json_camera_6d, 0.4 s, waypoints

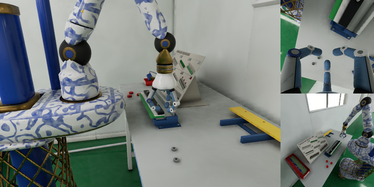R 94 64 771, 3 95 31, 99 -6 9, 32, tips 0 -24 133, 21 12 133, -21 12 133. Base. Camera 406, -4 -95 -30
{"arm": {"position": [0.094, 0.064, 0.771], "rotation": [-0.102, -0.306, 0.946, 0.994, -0.062, 0.087], "gripper": 0.032, "thumb": [0.000, -0.024, 0.133], "index": [0.021, 0.012, 0.133], "middle": [-0.021, 0.012, 0.133]}, "base": [0.000, 0.000, 0.000]}

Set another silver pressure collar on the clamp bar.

{"arm": {"position": [0.107, 0.114, 0.692], "rotation": [-0.101, -0.299, 0.949, 0.994, -0.062, 0.086], "gripper": 0.032, "thumb": [0.000, -0.024, 0.133], "index": [0.021, 0.012, 0.133], "middle": [-0.021, 0.013, 0.132]}, "base": [0.000, 0.000, 0.000]}
